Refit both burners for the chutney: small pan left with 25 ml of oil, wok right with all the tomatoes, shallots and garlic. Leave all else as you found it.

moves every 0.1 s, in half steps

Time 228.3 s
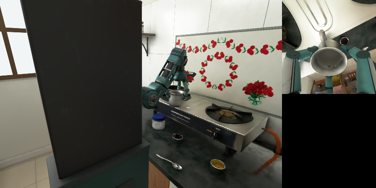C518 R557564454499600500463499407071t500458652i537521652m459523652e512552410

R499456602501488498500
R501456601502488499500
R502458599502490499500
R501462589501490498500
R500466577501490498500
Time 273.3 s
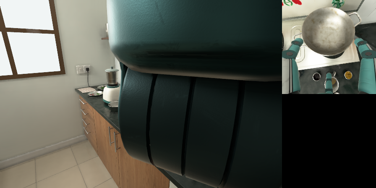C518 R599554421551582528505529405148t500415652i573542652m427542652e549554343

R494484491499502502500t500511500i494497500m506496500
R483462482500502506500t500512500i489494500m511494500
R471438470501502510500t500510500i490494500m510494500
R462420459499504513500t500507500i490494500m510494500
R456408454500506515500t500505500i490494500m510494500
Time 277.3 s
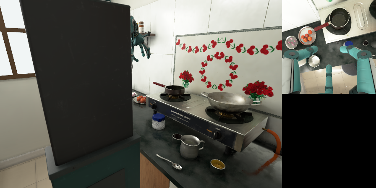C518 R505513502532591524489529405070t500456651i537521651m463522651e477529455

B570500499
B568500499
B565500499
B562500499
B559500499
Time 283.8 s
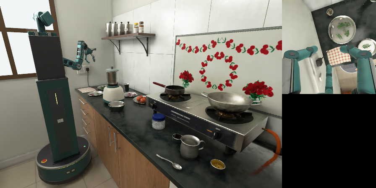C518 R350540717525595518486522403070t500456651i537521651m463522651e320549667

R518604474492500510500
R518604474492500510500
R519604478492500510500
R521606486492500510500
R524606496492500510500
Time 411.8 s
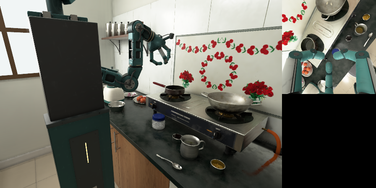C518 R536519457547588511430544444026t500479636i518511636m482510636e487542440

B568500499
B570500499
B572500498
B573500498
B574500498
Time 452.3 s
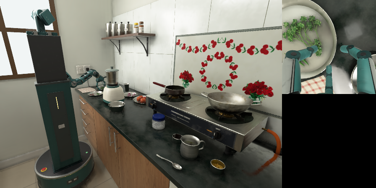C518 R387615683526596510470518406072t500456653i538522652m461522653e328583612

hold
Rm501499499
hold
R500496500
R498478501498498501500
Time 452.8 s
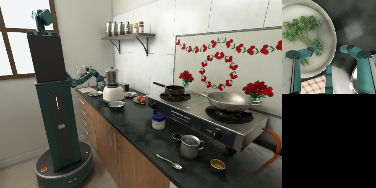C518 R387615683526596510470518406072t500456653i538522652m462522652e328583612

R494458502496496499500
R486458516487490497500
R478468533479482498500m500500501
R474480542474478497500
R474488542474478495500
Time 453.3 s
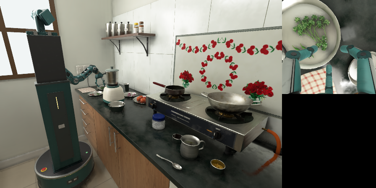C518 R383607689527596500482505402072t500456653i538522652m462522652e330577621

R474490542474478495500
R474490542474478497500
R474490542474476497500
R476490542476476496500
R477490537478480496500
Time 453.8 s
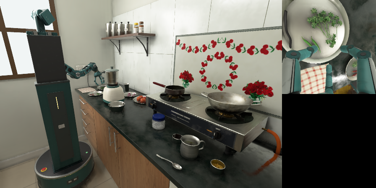C518 R377604700533593483503481402072t500456653i538522652m462522653e329564635

R479492530481484497500
R485494523487488497500
R492496517491490498500
R492498510494494500500
R496498507496496499500
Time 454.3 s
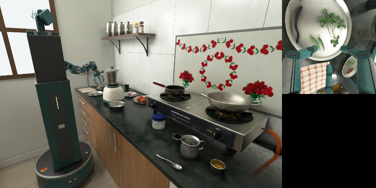C518 R373603705537589475513469406072t500456653i538522652m462522653e328554643

R499498504
hold
hold
B500500499
B500500493
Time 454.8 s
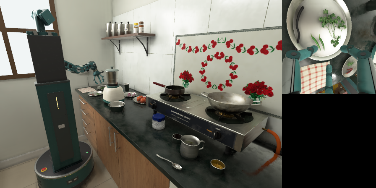C518 R373602706538589475514468406072t500456653i538522652m462522653e328553643

B500500482
B500500469
B500500457
R503500497 B500500447
B500500438
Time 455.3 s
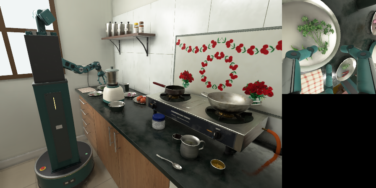C518 R391602696534589470502468405072t500456653i538522652m462522653e338553640

B500500431
B500500426
R502500499 B500500423
B500500422
B500500424
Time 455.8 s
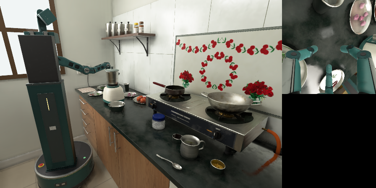C518 R426603669525589462476468408072t500456653i538522652m462522653e360553629

B500500428
B500500434
R498498501 B500500443
B500500452
B500500463
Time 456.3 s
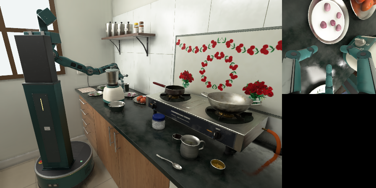C518 R448602639515589458455468416072t500456653i538522652m462522653e375553616

R499500502 B500500475
B500500488
R497500505
hold
R498500501
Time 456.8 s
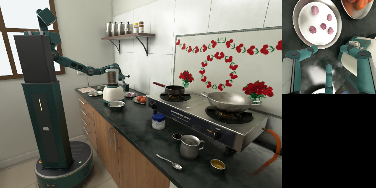C518 R452602633514589457451468419072t500456653i538522652m462522653e377553613

hold
hold
R506514492500502500500
R513528486500504500500
R513544486
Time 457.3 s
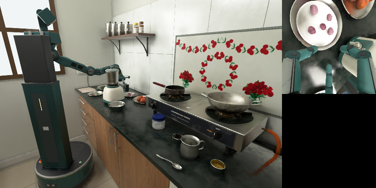C518 R453605631513589456450468419072t500456653i538522652m462522653e378552612

R510550491501502498500
R505548495
R500536500
R493520504
R488506508
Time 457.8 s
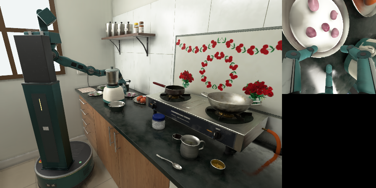C518 R454616630513589457449469420072t500456653i538522652m462522653e378552612

R486502508
R486502508
R480500512
R475500513
R469500517
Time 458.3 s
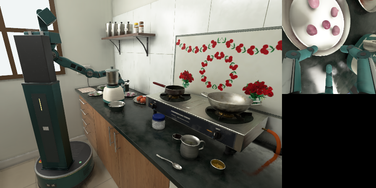C518 R449616633513589457449469420072t500456653i538522652m462522653e374558612

R466500520
R458500522
R453500525t500499499
R450500528
R448500529
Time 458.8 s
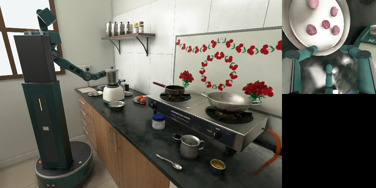C518 R438616639514589457449469419072t500455652i538522652m462522653e366567614

R448500529
R448500529
R448500529
R451502526t500500501
R459500524
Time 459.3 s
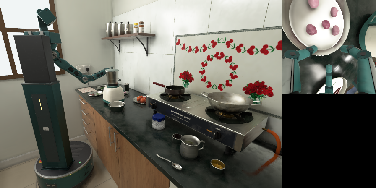C518 R424616646514589457449469420072t500455652i538522652m462522653e357573616

R466500520
R471500516
R473500516t500501500
R478500512
R484500509
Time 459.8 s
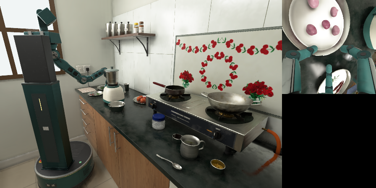C518 R416616651514589457449469420072t500456653i538522652m462522653e353575618

hold
hold
R500500500
hold
hold
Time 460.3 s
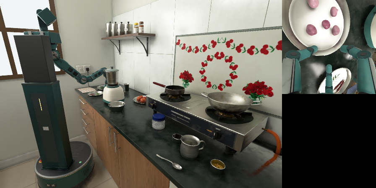C518 R415616651513589457449469420072t500456653i538522652m462522653e352576618

R504480499t500503495i497498495m503499495
R514460496504500501500t500507490i492495488m507496488
R534456497516504504500t500511486i490494485m510494485
R550468495524506506500t500511488i491495489m509495488
R561482496531506506500t500509493i492495495m509495494
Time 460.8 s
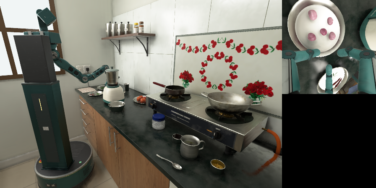C518 R421608651510593466448476418048t500467639i528516638m472516638e358572617

R559496496531506508500i497498498m503499498
R553500496531506506500i496498499m504498499
R543502497526506503500t500503500m502499500
R532502497519504503500t500494504i497498499m503498499
R523502500513502503500t500502500i499499500m501499500
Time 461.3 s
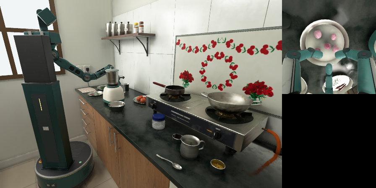C518 R434608651504599489445493417036t500473638i522513636m478513636e367568611

R516500500509502502500
R510500499506502500500
hold
hold
hold
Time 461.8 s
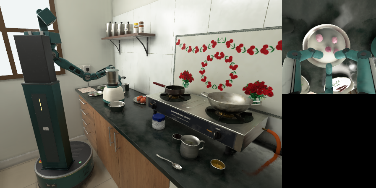C518 R437608651503600494444497417034t500474637i522513636m478513636e369567610

R501520502
R504540501
R504552499
R503552497
R501544498
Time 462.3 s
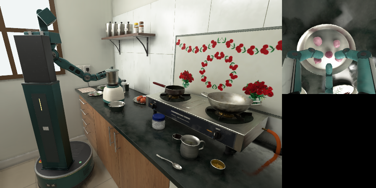C518 R437618651503600494444496417034t500474637i522513636m478513636e368568609

R502532499
R500520500
R500512500
hold
R500502500
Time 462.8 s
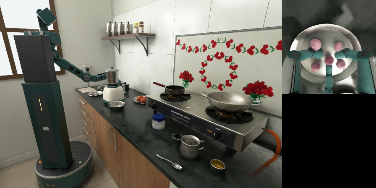C518 R438624651503600494444496417034t500474637i522513636m478513636e368568609

hold
hold
hold
R500502500t500504500i496498500m504498500
hold
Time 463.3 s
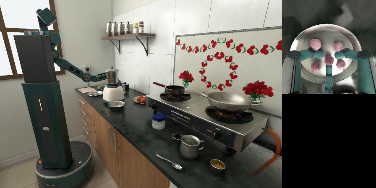C518 R438624651503600494444497417033t500475636i521512636m479512636e368568609

Rt500504500i496498500m504498500
Rt500504500i496498500m504498500
Ri496498500m504498500
Rt500503500i496498500m504498500
Rt500499500i499500500m501500500
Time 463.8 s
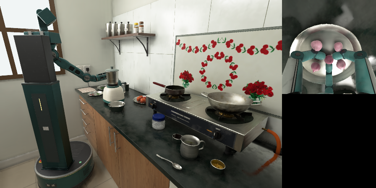C518 R438624651503600494444497417021t500481637i516509637m484509637e368568609

Rt500501499i497498498m503498498
R500502500t500503497i494497496m506497496
Rt500505497i492496495m507496495
hold
hold
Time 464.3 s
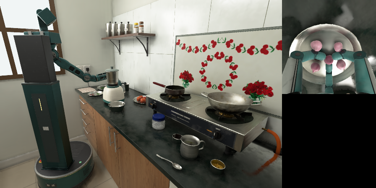C518 R438624651503600494444497417019t500482635i515509636m485509635e368568609

R498472501
R498442501
R501414496501502498500
R501398487501502496500
R502390477500504494500
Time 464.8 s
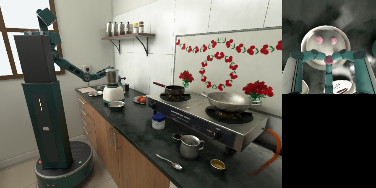C518 R438608650505600495443499418019t500482635i515509636m485509635e368568609

R504392470500508494500
R507394465502510493500
R506394461502508491500
R505394459502508491500
R505392459502510491500
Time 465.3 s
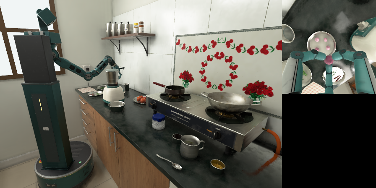C518 R439579640513599496438505422019t500482635i515509636m485509635e373563607

R506392461502510491500
R505396464502508491500
R504396462502508491500
R506396461502508491500
R506394461502510491500
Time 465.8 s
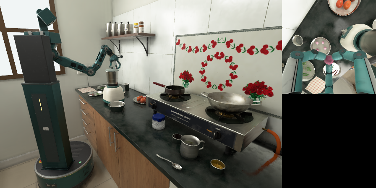C518 R441551630522598497432513428019t500482635i515509636m485509635e382551605

R504394460503510489500
R505398457505510486500
R505402451508510483500
R508410438511508480500
R510420423513508480500
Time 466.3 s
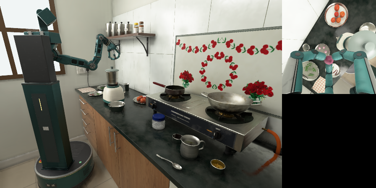C518 R443524617535594501429528435019t500482635i515509636m485509635e389537599

R513436410510508483500t500503499i493496495
R515454401505510488500
R515474394500510494500
R515486394495510497500
R513494410494510500500
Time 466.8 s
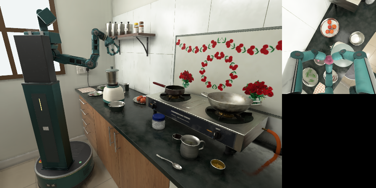C518 R447513591544590501427537443019t500482636i515509636m485509635e394532580

R512498428494508502500
R506500461
R501500489498502501500
hold
hold
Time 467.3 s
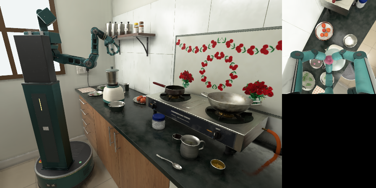C518 R448512581544590497424535445019t500482636i515509636m485509635e394531574

R500500500
B500500506
B500500517
B500500531
R499500504 B500500543
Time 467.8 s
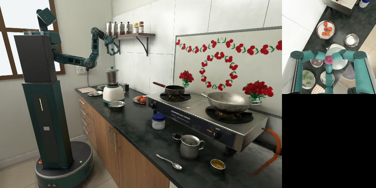C518 R447512587544590499427535441019t500482636i515509636m485509635e393531577

R497500505i493495495m505496497 B500500554
B500500562
Ri494495495m505496497 B500500569
R498500501500498500500i494495495m505495497 B500500574
R499500502i494495495m505495497 B500500577
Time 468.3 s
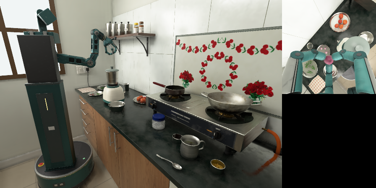C518 R436512619543590509443535425019t500481636i515509635m485509635e386531597

Ri494495495m505495497 B500500577
Ri494495495m505495497 B500500576
Ri494495495m505495497 B500500573
Ri494495495m505495497 B500500566
Ri494495495m505495496 B500500558
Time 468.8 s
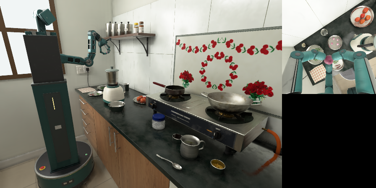C518 R415512652539590520466535413019t500481636i515509635m485509636e373531616

R501498498i494495495m505495496 B500500549
Ri494495495m505495496 B500500538
R501500498i494495495m505495497 B500500526
Ri494495495m505495497 B500500514
R503500497i494495495m505495497 B499500504
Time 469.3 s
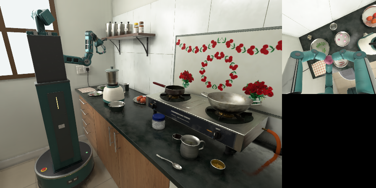C518 R402512664536590525477535409019t500481636i515509635m485509635e365531624

Ri494495495m505495497 B495500499
Ri494495496m505495497 B490500499
Ri494495496m505495497 B485500499
Ri494495495m505495496 B480500500
R501500498500502500500i494495495m505495496 B475500500
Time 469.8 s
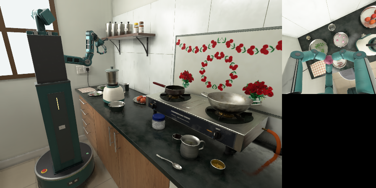C518 R406512659536590525477535409019t500481636i515509636m485509636e369531619

Ri494495495m505495496 B470500500
R499500498i494495495m505495497 B466500500
Ri494495495m505495497 B462500500
Rt500504498i494495495m505495497 B457500500
Ri494495496m505495497 B453500500
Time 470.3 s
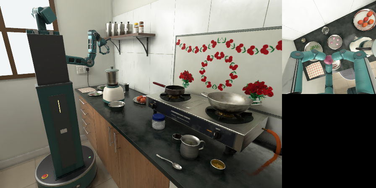C518 R417512644536590525477534409019t500481636i515509635m485509636e380531604

Ri494495496m505495497 B449500501
Ri494495496m505495497 B445500501
Ri494495495m505494496 B442500500
Ri494495495m505494496 B439500500
Ri494495495m505494496 B436500500
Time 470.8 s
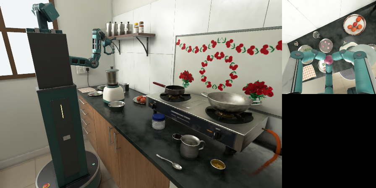C518 R435512620536590525477534409019t500482636i515509635m485509636e398531580

Ri494495496m505494497 B433500501
Ri494495496m505494497 B431500501
Ri494495496m505494497 B429500501
Ri494495495m505494496 B428500500
Ri494495495m505494496 B426500500
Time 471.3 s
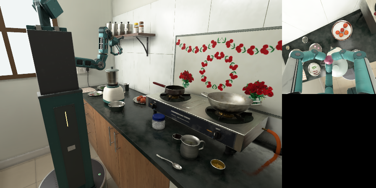C518 R458512590536590525477534409019t500482636i515509636m485509636e420531550

Ri494495495m505494496 B425500500
Ri494495495m505494496 B424500501
Ri494495495m505494496 B424500501
Ri494495495m505494496 B424500500
Ri495495495m505494496 B424500500
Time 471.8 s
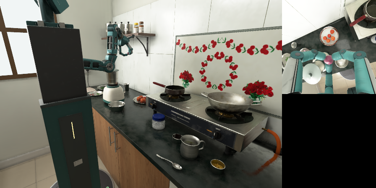C518 R482512558536590525477534409019t500482636i515509635m485509636e445531518

Ri495495495m505494496 B425500500
Ri495495496m505494497 B427500501
Ri495495496m505494496 B427500501
Ri495495496m505494496 B429500501
Ri495495496m505494496 B431500500
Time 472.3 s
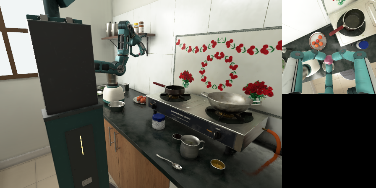C518 R506512526536590525477534409019t500482636i515509635m485509636e468531486

Ri495495496m505494496 B433500500
Ri495495496m505494496 B435500500
Ri495495496m505494496 B439500500
Ri495495496m505494496 B442500500
Rt500504497i495495496m505494496 B445500501
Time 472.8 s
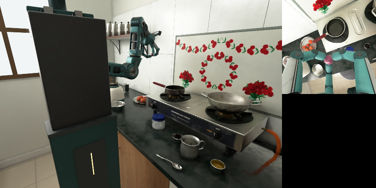C518 R526512499536590525477535409019t500482636i515509635m485509636e489531459

Ri495495496m505494496 B448500501
Ri495495496m505494496 B453500500
Rt500504498i495495496m505494496 B457500500
Ri495495496m505494496 B461500500
Ri495495496m505494496 B465500500
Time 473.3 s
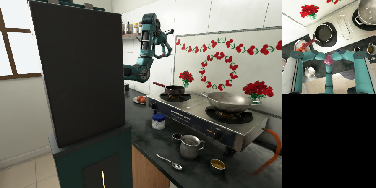C518 R541512479536590525477535409019t500482635i515509635m485509635e504531439

Ri495495496m505494496 B470500500
Ri495495496m505494496 B475500500
Ri495495496m505494496 B480500500
Ri495495496m505494496 B484500500
Ri495495496m505494496 B489500500
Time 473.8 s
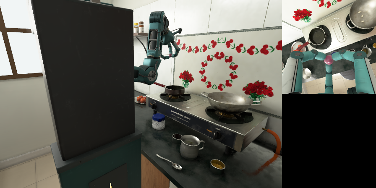C518 R549512469536590525477535409019t500482635i515509635m485509635e512531429

Ri495495496m505494496 B494500500
Ri495495496m505494496
Ri495495496m505494496
Ri495495496m505494496
Ri495495496m505494496
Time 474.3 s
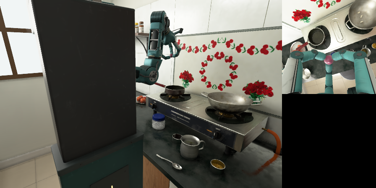C518 R550512468536590525477534409019t500482635i515509635m485509635e513531428

Ri495495497m505494496
Ri495495497m505494496
Ri495495496m505494496
Ri495495496m504494496
Ri495495496m504494496
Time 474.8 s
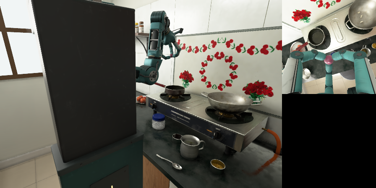C518 R550512468536590525477534409019t500482635i515509635m485509635e513531428

Ri495495496m504494496
R509506494502502499500i495495496m505494496
R526518481503506497500i495495496m505494496
R547532467505510495500i495495496m504494496
R562544454506512492500i495495496m504494496
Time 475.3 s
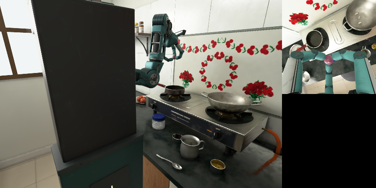C518 R555516465539589526474537411019t500482635i515509635m485509635e514535424

R571550450508514492500i495495496m504494497
R575552447508516490500i495495496m504494497
R575554447508516490500i495495496m504494497
R575554447508516490500i495495496m505494496
R575552447508516492500i495495496m505494496
